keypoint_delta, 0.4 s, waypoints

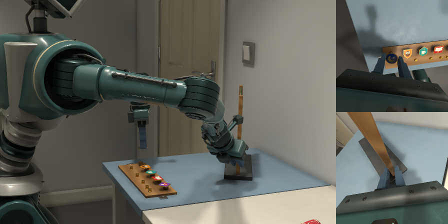R 225 465 1506, 43 66 61, 82 0 -57, 16. L -77 439 1617, 7 99 -9, 4 -9 -99, 32. Base. Camera 522, 0 20 98, 100 -1 0

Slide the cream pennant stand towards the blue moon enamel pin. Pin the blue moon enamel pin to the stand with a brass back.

R432499469491502499468502522 L517481561528478469545480403 B500500500
